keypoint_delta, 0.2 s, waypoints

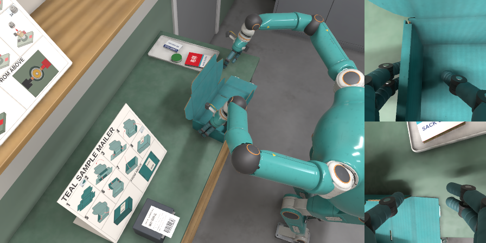R 185 1110 1111, -38 92 -8, 51 28 81, 60, tips 0 -39 146, 12 38 147, -12 38 147. L 61 1174 775, -48 86 14, 52 16 84, 47, tips 0 32 145, 12 -33 147, -12 -33 147. Base. Camera 1199, -3 82 57, 100 4 0

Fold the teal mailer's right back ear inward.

R474532504499498496502500503t500500500i500500500m500500500 L498512501505503501495497485t500510502i500500500m500500500 B500500500
